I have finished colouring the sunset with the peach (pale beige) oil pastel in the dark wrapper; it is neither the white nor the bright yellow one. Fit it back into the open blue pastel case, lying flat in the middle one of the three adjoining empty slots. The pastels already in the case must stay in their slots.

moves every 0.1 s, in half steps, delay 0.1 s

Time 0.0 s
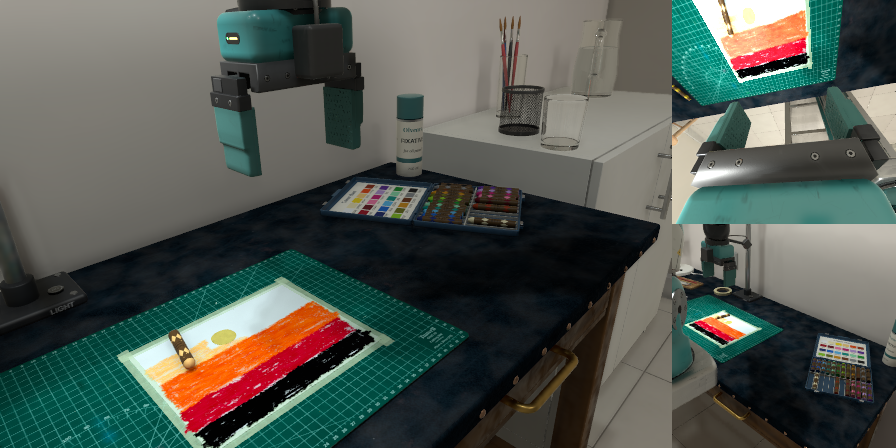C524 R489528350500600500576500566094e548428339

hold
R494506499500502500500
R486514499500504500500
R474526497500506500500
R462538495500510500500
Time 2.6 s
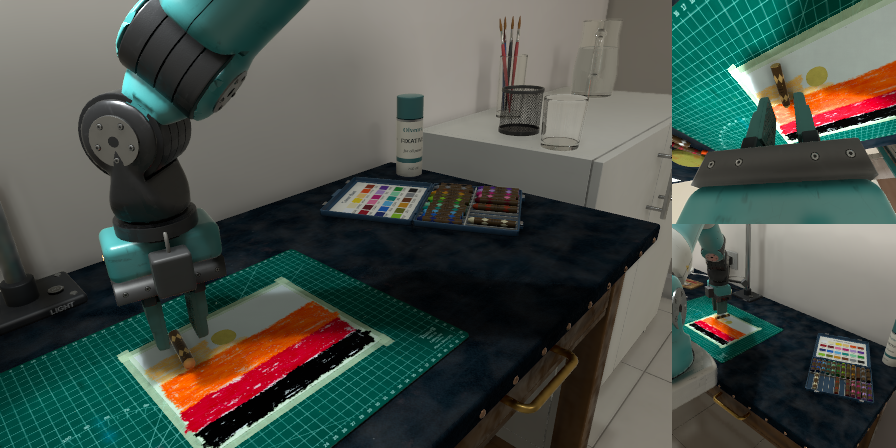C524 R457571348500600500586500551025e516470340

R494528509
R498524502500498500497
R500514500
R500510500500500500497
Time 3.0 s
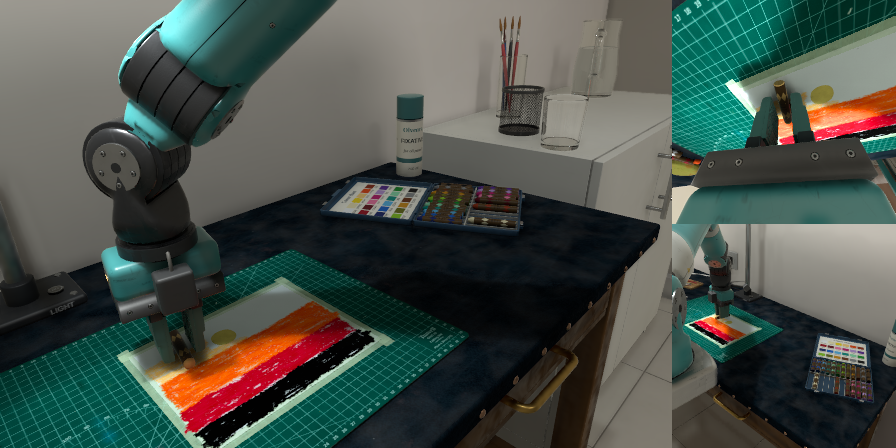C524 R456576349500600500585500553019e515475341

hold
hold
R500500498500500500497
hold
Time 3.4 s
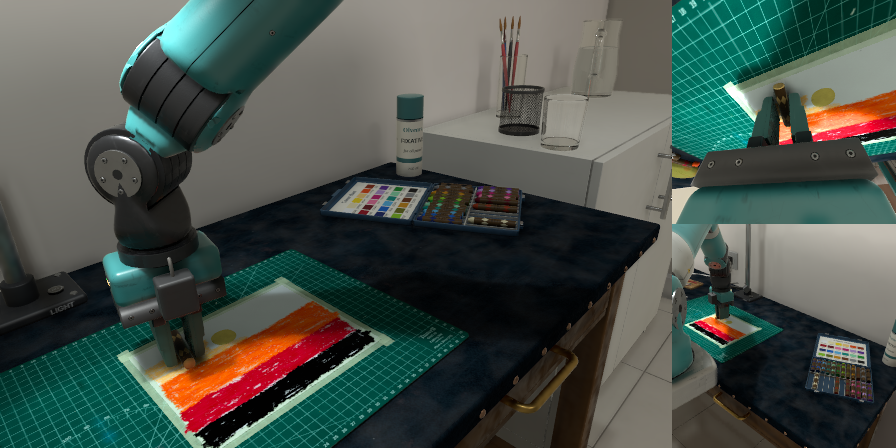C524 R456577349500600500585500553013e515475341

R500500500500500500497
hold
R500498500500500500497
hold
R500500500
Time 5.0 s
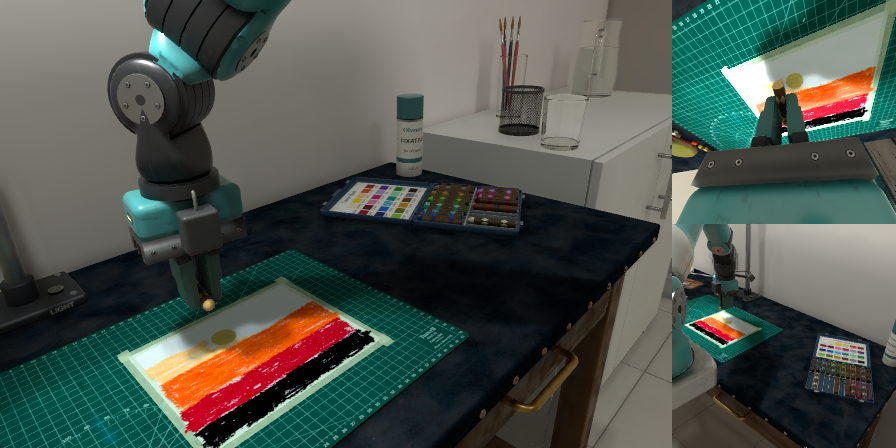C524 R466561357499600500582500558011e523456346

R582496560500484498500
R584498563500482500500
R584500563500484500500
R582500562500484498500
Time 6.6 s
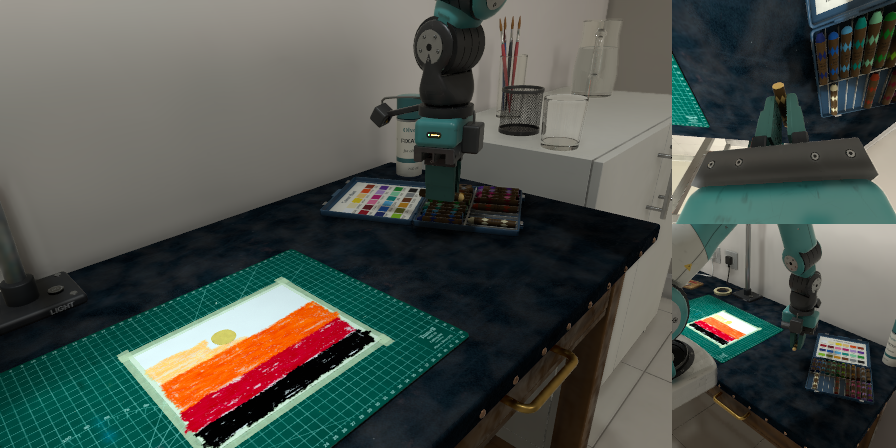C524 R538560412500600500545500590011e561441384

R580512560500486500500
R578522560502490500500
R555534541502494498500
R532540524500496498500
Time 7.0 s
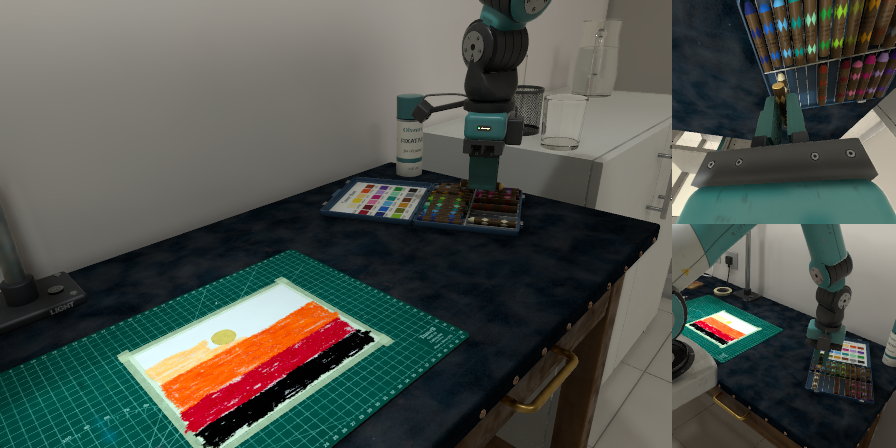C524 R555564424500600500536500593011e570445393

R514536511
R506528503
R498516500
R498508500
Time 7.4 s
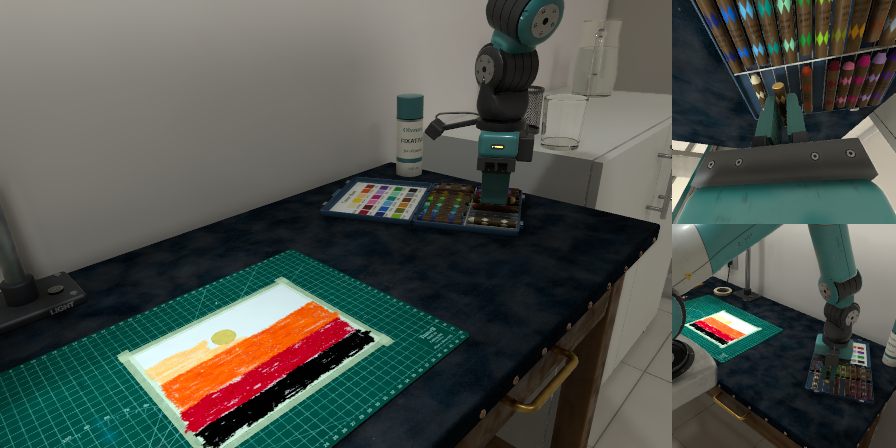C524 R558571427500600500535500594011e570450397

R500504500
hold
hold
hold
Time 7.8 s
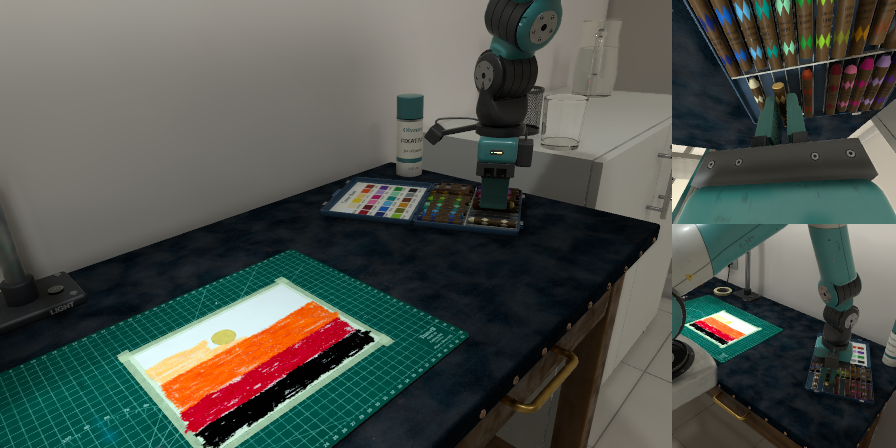C524 R558572427500600500535500594011e570451397

R500502500
R500506500
R502510500
R502510498
R502512498
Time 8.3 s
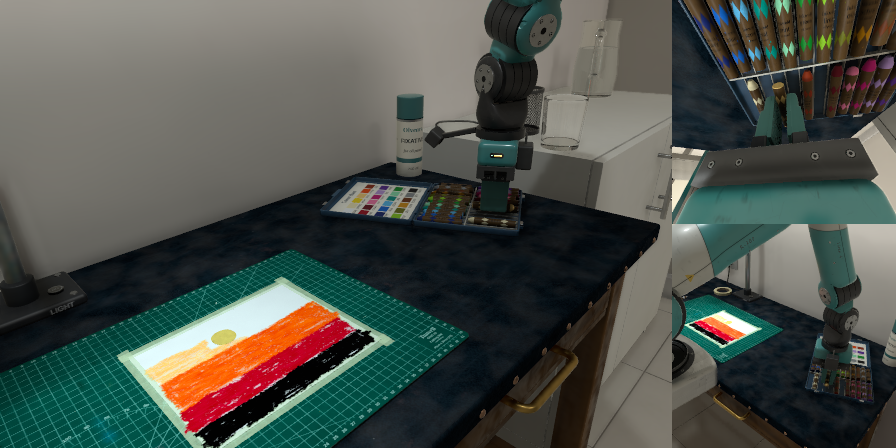C524 R558574427500600500535500594011e570452398

R500512500
R500510502
R500508500
R500508500
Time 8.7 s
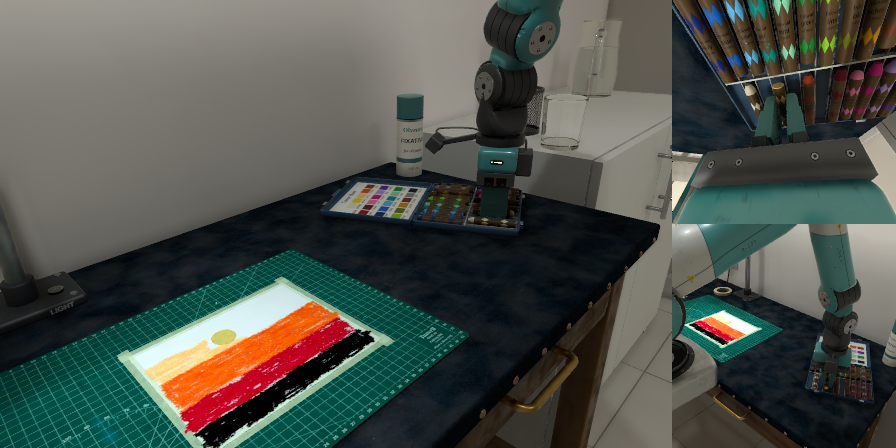C524 R558576427500600500535500594011e569454399

R500508500
hold
R500500500
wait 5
R500500500500500500508
hold
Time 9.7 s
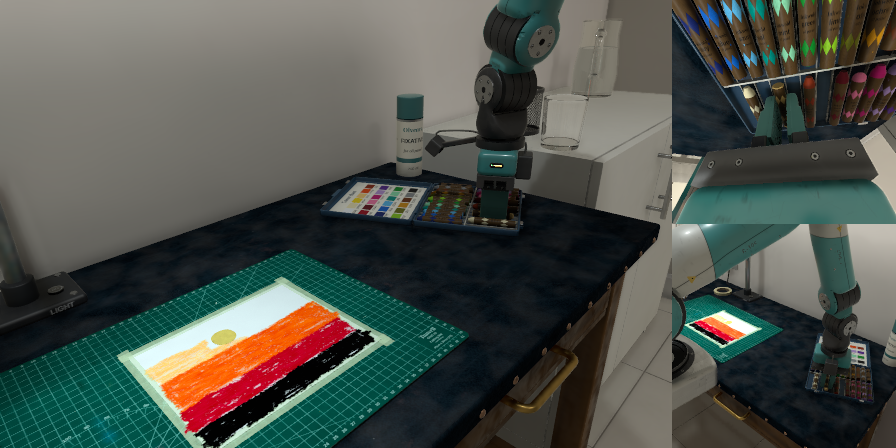C524 R558577427500600500535500594011e569454400

hold
hold
R500498500
R500494500
R500488498
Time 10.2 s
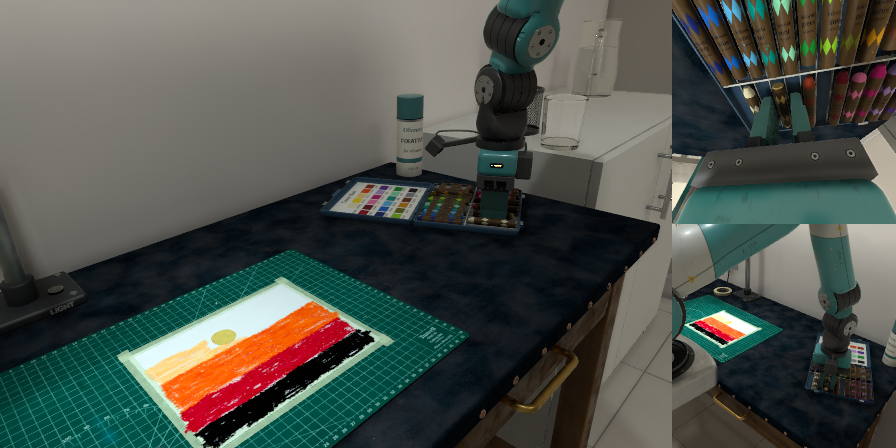C524 R558576427500600500535500594019e569454399

R500478498
R500468500500500500540
R500460498500500500540
R503454493500500500535
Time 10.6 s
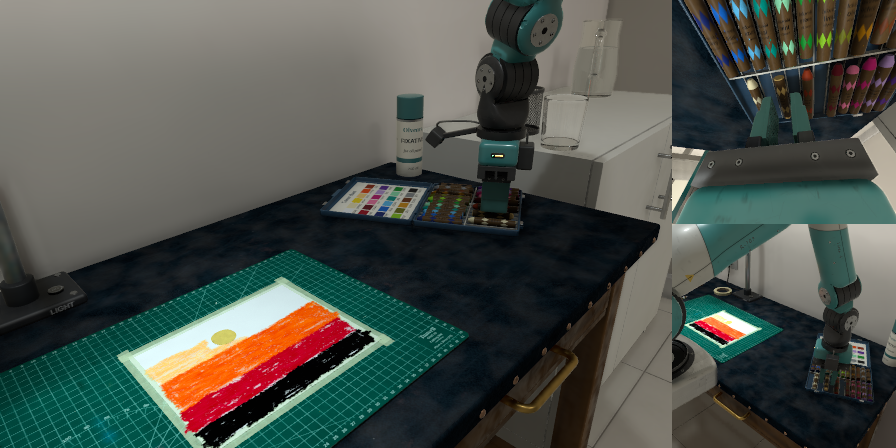C524 R558571427500600500535500594036e571449396

R508446481
R511444472
R512452468
R512462470
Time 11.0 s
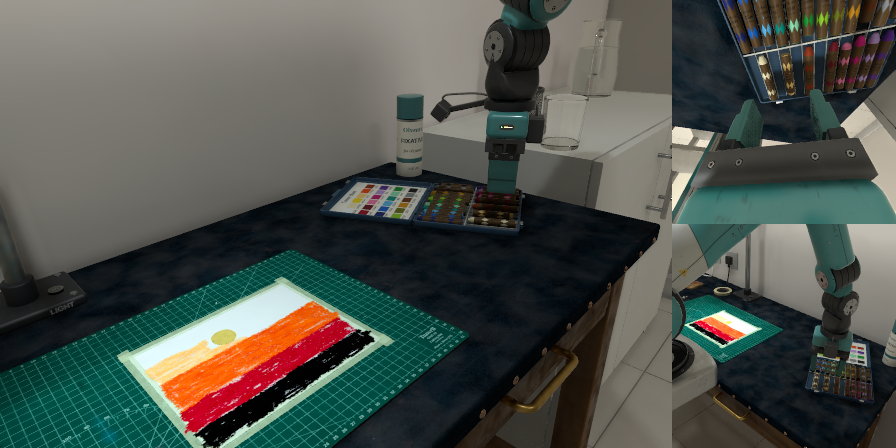C524 R560560422500600500535500594060e574439389

R509474475
R507482483
R503492493
hold
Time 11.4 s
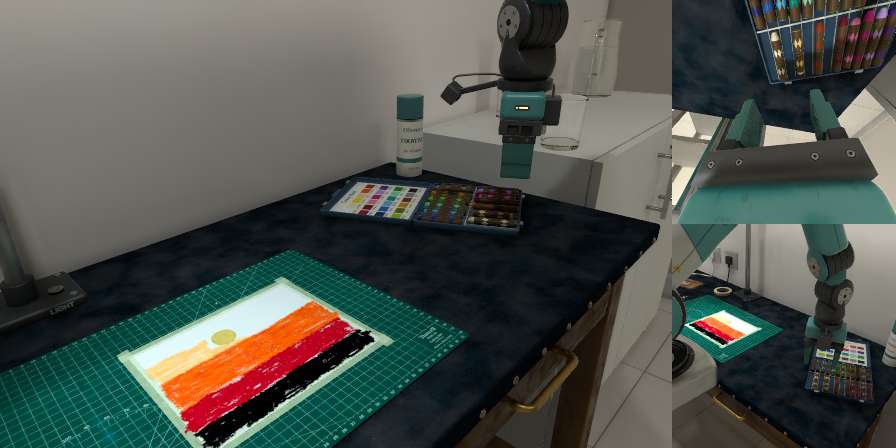C524 R562554418500600500535500594060e576435385

hold
hold
hold
hold
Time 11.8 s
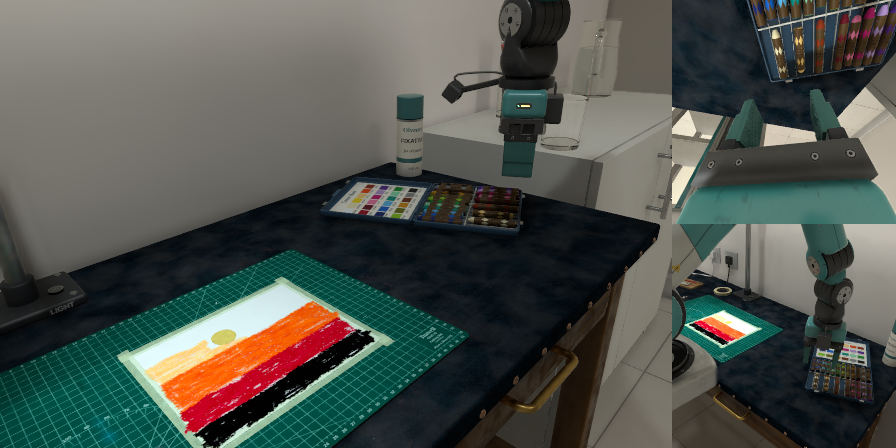C524 R562554417500600500535500594060e575435385

hold
hold
hold
hold
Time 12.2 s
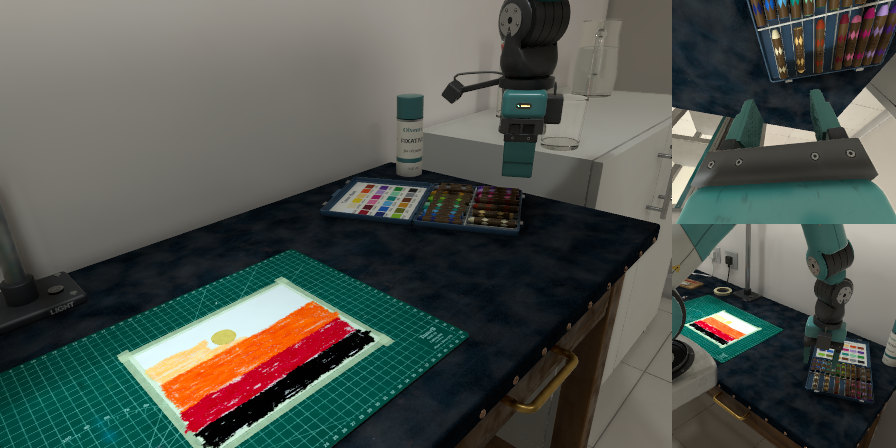C524 R562554417500600500535500594060e575435385

done
